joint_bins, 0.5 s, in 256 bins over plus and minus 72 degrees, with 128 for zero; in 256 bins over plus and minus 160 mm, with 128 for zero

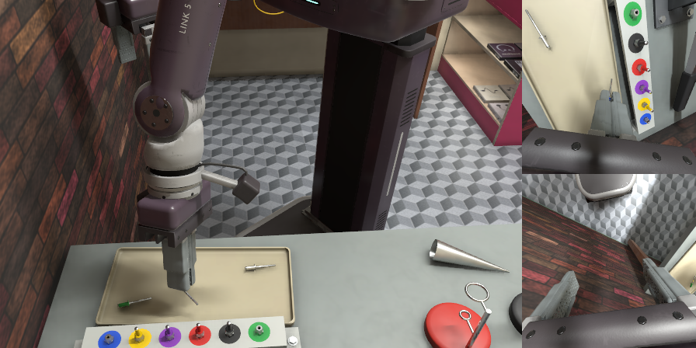R joints -23 20 34 92 0 33 23, 413 -38 196, 0 0 -100, 0 100 0, 94. L joints 2 60 13 85 -58 16 -7, 544 261 59, 21 25 -94, 83 46 31, 4. Torso joints 773. Camera 698 606 542, -49 -59 -65, -77 64 0

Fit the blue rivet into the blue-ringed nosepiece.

128 128 128 128 128 128 128 255 137 131 118 135 180 101 128 10 128
